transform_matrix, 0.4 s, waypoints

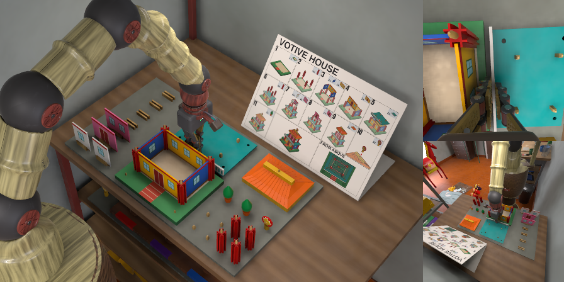R 621 18 48, 0 0 -100, 100 -6 0, 4. Base. Camera -306 -777 1461, 52 41 -75, 62 -78 0
matrix: 0.058 0.998 -0.002 0.621 0.998 -0.058 0.002 0.018 0.002 -0.002 -1.000 0.048; gripper: 0.004
base: 0.000 0.000 0.000

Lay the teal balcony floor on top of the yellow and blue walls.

matrix: 0.058 0.998 -0.002 0.611 0.998 -0.058 0.002 0.019 0.002 -0.002 -1.000 0.159; gripper: 0.000
